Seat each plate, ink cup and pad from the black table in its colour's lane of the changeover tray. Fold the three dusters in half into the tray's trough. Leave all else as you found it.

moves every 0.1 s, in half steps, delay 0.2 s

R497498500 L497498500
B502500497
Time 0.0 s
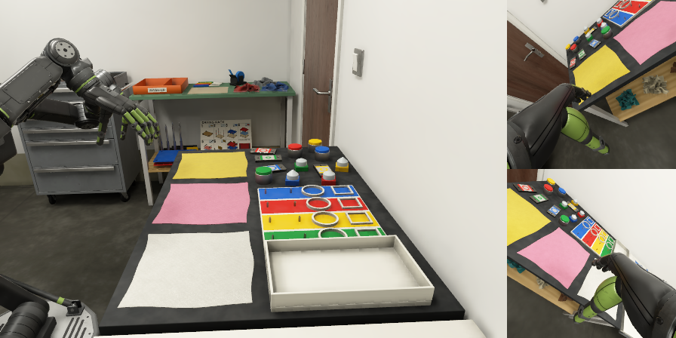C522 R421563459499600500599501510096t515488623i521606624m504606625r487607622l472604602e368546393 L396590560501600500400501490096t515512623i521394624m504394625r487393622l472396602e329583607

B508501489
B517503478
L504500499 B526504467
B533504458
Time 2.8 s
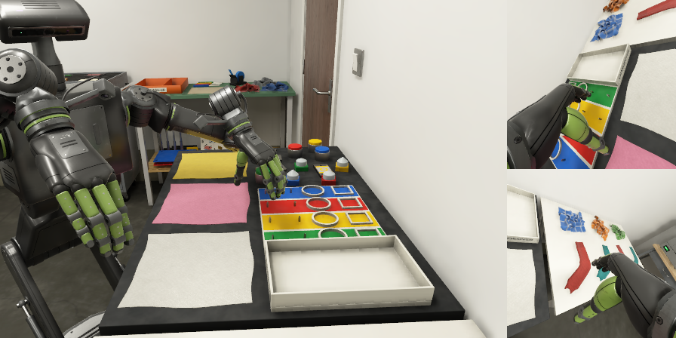C522 R445563360499600500577501436096t515488623i521606624m504606625r487607622l472604602e361546352 L500590449500600500423500564096t515512623i521394624m504394625r487393622l472396602e486583529

hold
hold
Li501500500m501500500r500516501l500505502
Li502500500r500543492l502529507
Lm502500500r502563465l506558492
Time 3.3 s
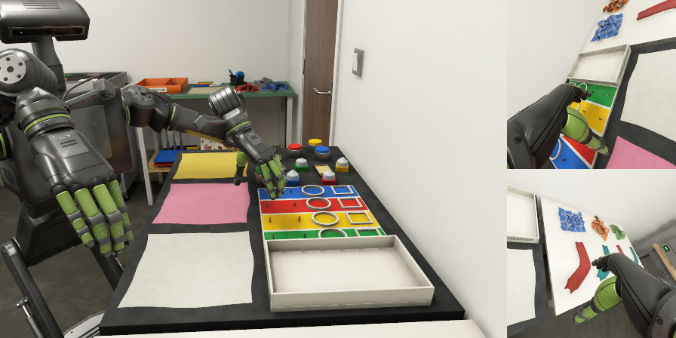C522 R445563360499600500577501436096t515488623i521606624m504606625r487607622l472604602e361546352 L500590449500600499423500564096t515512623i521394624m504394625r487393622l472396602e486583529

R498498501 Li502500500r503549448l507559464
Lr503524456l505535455
Lr501504479l502509465
Ll500500488
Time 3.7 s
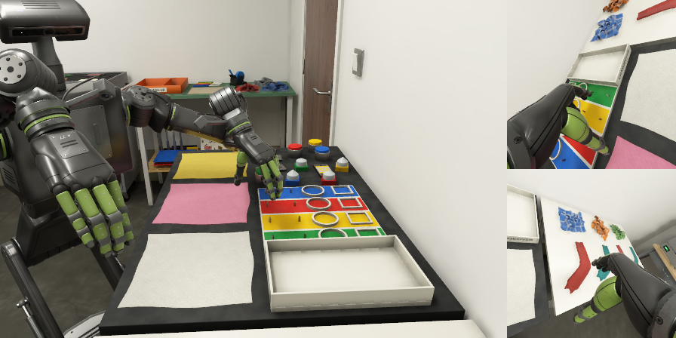C522 R445563360499600500577501436096t515488623i521606624m504606625r487607622l472604602e361546352 L500590449500600499423500564096t515512623i523395624m506394625r490459581l479460584e486583529

L498498501t500497501i500504501m500504500r500499496l500499494
L505498514500496500500t500488501i500515501m500512500
L510498532500492500500m500512500
L518498549500490500500t500487500i500511500m500512500r500500499
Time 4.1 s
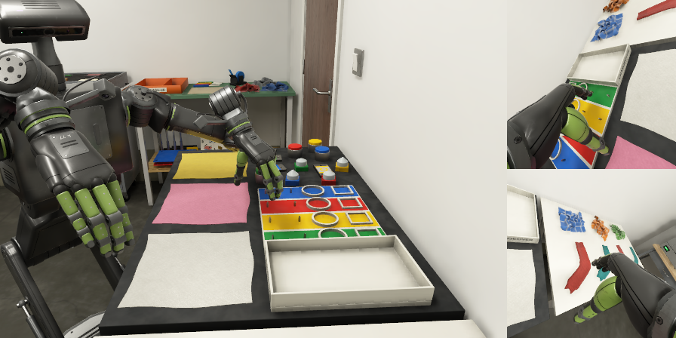C522 R446563360499600500577501436096t515488623i521606624m504606625r487607622l472604602e361546352 L500590449500600499423500564096t515512623i524395625m506394625r490460569l479462562e486583529

L522500563500488500500t500489500m500512500
L527500569500484500500t500494500i500505500m500505500
L527500572500482500500t500494500m500505500
L528500574500484500500t500499500i500499500m501500500
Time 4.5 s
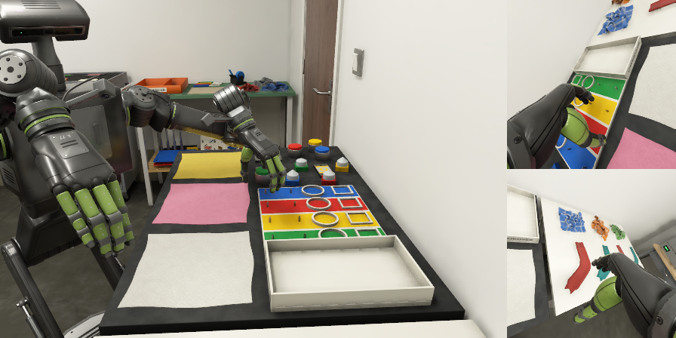C522 R446563360499600500577501436096t515488623i521606624m504606625r487607622l472604602e361546352 L504591459500600499419500558071t515496624i524411626m506410625r490460566l478461559e484582539

L528500574500484500500t500493500i500501500m500504500r500500499
L528500574500482500500t500499500i500502500m500502500r499500500
L528502574503482500500t500494500i500504500m500503500r500500499
L526502567503484500500t500502500i500502500m500501500r500500501
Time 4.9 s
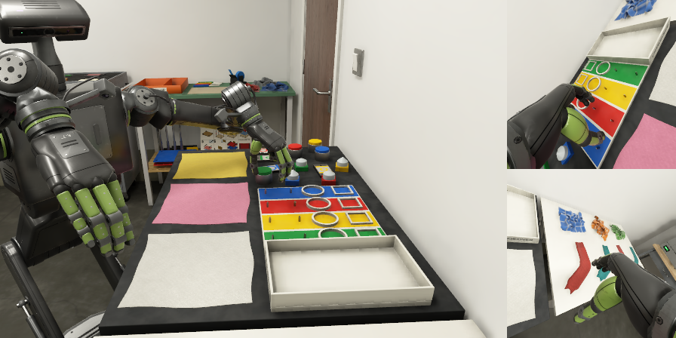C522 R446563360499600500577501436096t515488623i521606624m504606625r487607622l472604602e361546352 L511591477500600499411500546061t515490624i524413626m506415625r490460566l478461559e476572560

L525504559500486500500m500499500
L524506554500488500500m500499500e453334548
L526508557502488499500e457370523
L533510567499484498500r500500499
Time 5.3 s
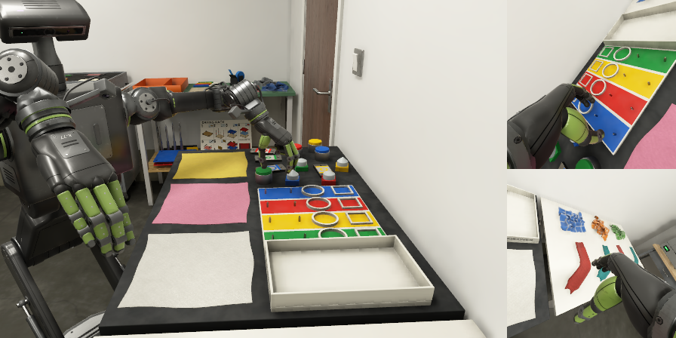C522 R446563361499600500577501436096t515488623i521606624m504606625r487607622l472604602e361546352 L517593491499600500406499535059t515490624i524416626m506416625r490460567l478461559e467546573

L534518569499482498500
L535520566500484500500
L532518558500486500500
L528514549500488500500
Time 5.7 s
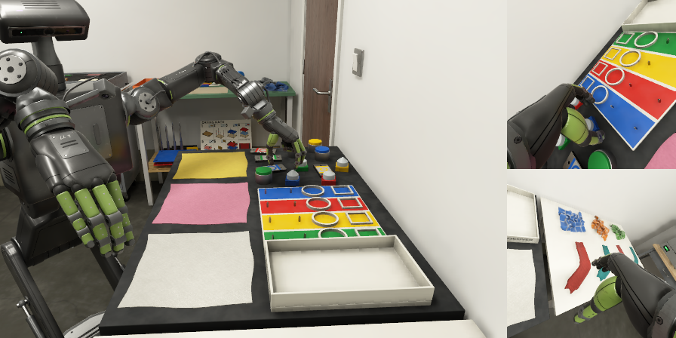C522 R446563360499600500577501436096t515488623i521606624m504606625r487607622l472604602e361546352 L524596505500600500403500524060t515491624i524416626m506415625r490460566l478461559e460532575

L519512538502490499500
L513508528502494499500
hold
hold
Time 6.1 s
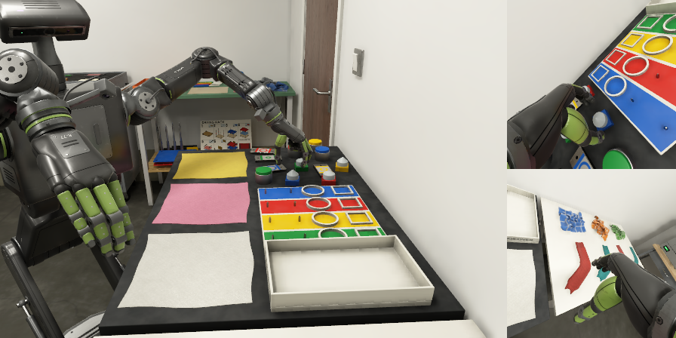C522 R446563361499600500577501436096t515488623i521606624m504606625r487607622l472604602e361546352 L529600515500600500401500516060t515491624i524416626m506415625r490460566l478461559e458530576

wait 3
L496496498
hold
hold
L497504500
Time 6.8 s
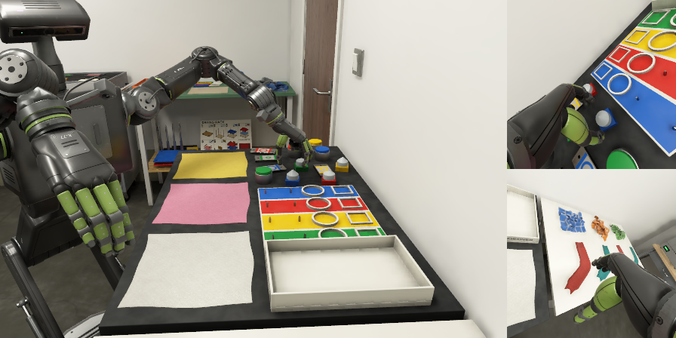C522 R446563360499600500577501436096t515488623i521606624m504606625r487607622l472604602e361546352 L530600516500600500401500516060t515491624i524416626m506415625r490460566l478461559e458529576

L497512500499500498500
L497520500
L497526500500498497500
L497528500
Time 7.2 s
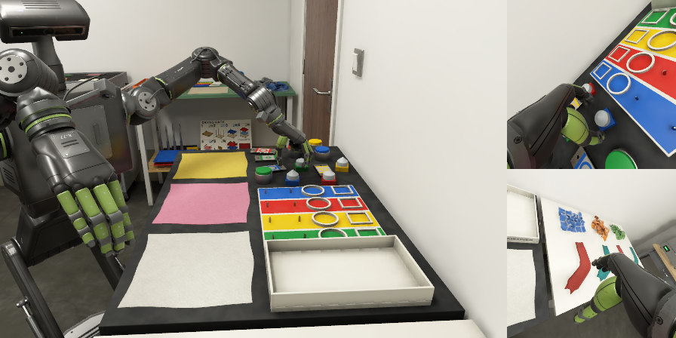C522 R446563360499600500577501436096t515488623i521606624m504606625r487607622l472604602e361546352 L530602516500600500401500516060t515491624i524416626m506415625r490460566l478461559e458530576

L498530501500500497500
L498528501
L497524500499500498500
L497516500
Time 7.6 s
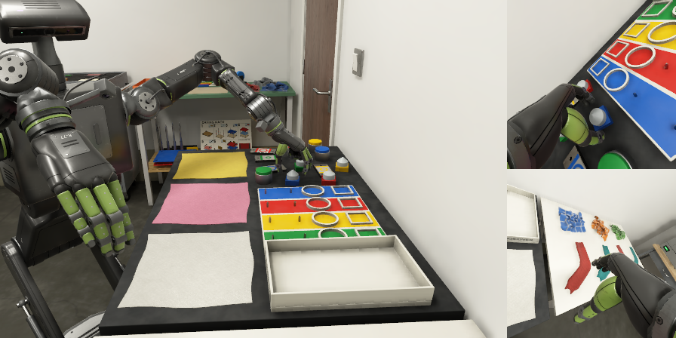C522 R446563360499600500577501436096t515488623i521606624m504606625r487607622l472604602e361546352 L530609516502600500401502515060t515491624i524416626m506415625r490460566l478461559e460534575

L497512500499500498500
hold
hold
hold
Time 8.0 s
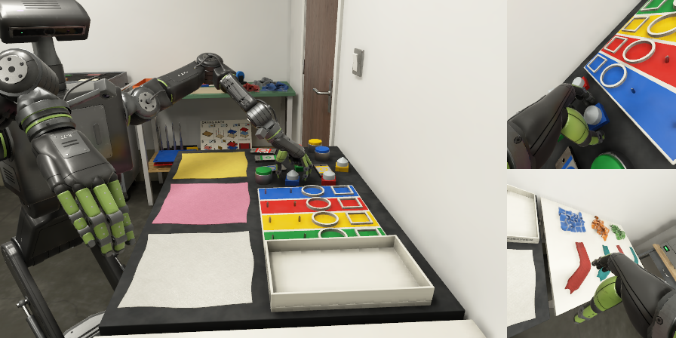C522 R446563360499600500577501436096t515488623i521606624m504606625r487607622l472604602e361546352 L530614516502600499401502515060t515491624i524416626m506415625r490460566l478461559e461535575

hold
hold
L498496501
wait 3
Lt500495500i500505500m500505500
hold
Lt500495500i500505500m500505500
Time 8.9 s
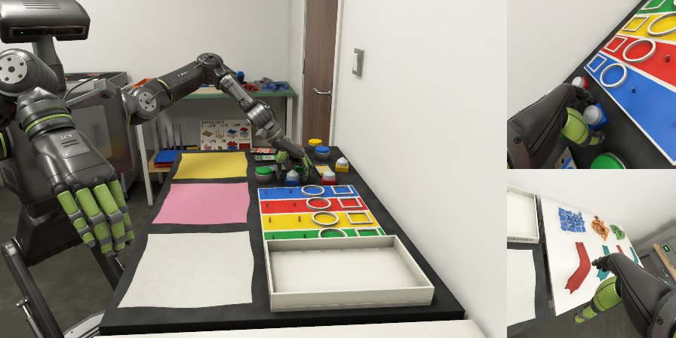C522 R446563360499600500577501436096t515488623i521606624m504606625r487607622l472604602e361546352 L530613516502600499401502515060t515491624i524416626m506416625r490460566l478461559e461535575

Lt500496500i500505500m500505500
Lt500496500i500505500m500505500
Lt500496500i500505500m500505500
Lt500496500i500506500m500505500
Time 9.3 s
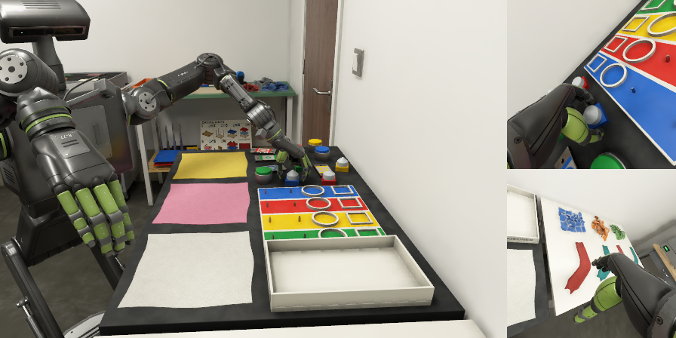C522 R446563361499600500577501436096t515488623i521606624m504606625r487607622l472604602e361546352 L530613516502600499401502515046t515484624i524424626m506423625r490460566l478461559e461535575

Lt500496500i500506500m500505500
Lt500498500i500501500m500501500
Lt500492499i499503499m500502499r500500499l501500499
Lt501487498i499505499m500505498r500500497l501500497
Lt501485497i499507498m500506498
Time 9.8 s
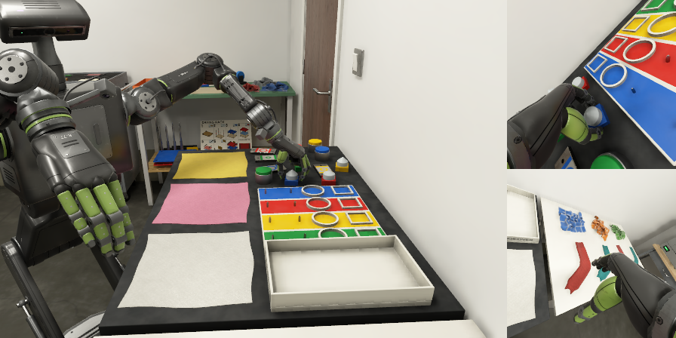C522 R446563360499600500577501436096t515488623i521606624m504606625r487607622l472604602e361546352 L530613516502600499401503515042t515483625i524427626m506426626r490460566l478461559e461535575

Lt501484497i499509498m500508498r500500497
Lr500500497l500500498
Ll500500498
Lr500500497l500499498
Lr500500497l501499498
L497488500
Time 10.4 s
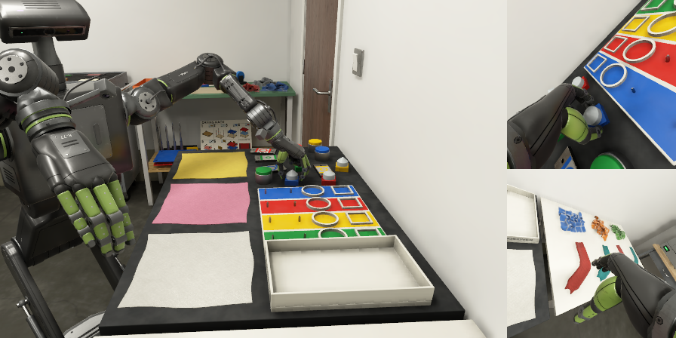C522 R446563360499600500577501436096t515488623i521606624m504606625r487607622l472604602e361546352 L530613516502600499401502515039t515481624i523428625m507427625r490460561l479460555e461535575

L497474500r500499497l500499498
L499460498
L499448498
L502442496r499499499l500499499
